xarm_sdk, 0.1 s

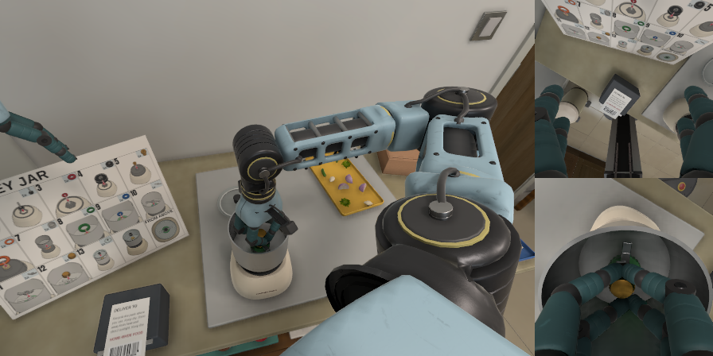R 323 -261 182, 0 0 -100, 9 100 0, 0, tips 19 -7 131, 19 5 130, -19 10 132, -19 -1 128. L 577 1 380, 0 0 -100, 0 -100 0, 112, tips 19 66 131, 19 -66 131, -19 -66 131, -19 66 131. Base. Head -46 46. Camera 109 -59 659, 48 -50 -72, -72 -69 0
right.set_servo_cartesian([322.8, -261.2, 182.4, 179.8, 0.2, 174.7])
right.set_gripper_position(0)
right.move_thumb(19.0, -7.5, 130.8)
right.move_index(18.6, 5.0, 130.2)
right.move_middle(-18.6, 10.0, 131.5)
right.move_ring(-18.6, -1.5, 128.0)
left.set_servo_cartesian([577.1, 0.9, 380.4, -179.9, 0.1, 0.0])
left.set_gripper_position(850)
left.move_thumb(18.6, 66.1, 131.0)
left.move_index(18.6, -66.1, 131.0)
left.move_middle(-18.6, -66.1, 131.0)
left.move_ring(-18.6, 66.1, 131.0)
base.move(0.0, 0.0, 0.0)
head.move(-46.4, 46.2)

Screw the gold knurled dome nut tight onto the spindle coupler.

right.set_servo_cartesian([322.9, -261.7, 181.4, 179.9, 0.2, 174.8])
right.set_gripper_position(84)
right.move_thumb(19.0, -14.5, 130.8)
right.move_index(18.6, 14.0, 131.2)
right.move_middle(-18.6, 14.0, 130.5)
right.move_ring(-18.6, -14.5, 131.0)
left.set_servo_cartesian([577.3, 0.4, 380.3, -179.9, 0.1, 0.0])
base.move(0.0, 0.1, 0.0)
